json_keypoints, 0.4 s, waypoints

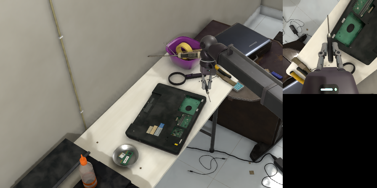R 829 390 92, -38 11 -92, 1 99 11, 13. Camera -341 764 1292, 70 -5 -71, -14 -99 -7
{"arm": {"points": [874.7, 376.6, 202.7, 829.1, 373.1, 90.5, 829.5, 406.2, 94.2]}}

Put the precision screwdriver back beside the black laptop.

{"arm": {"points": [927.5, 304.7, 207.2, 867.1, 325.9, 105.2, 875.8, 343.9, 105.7]}}
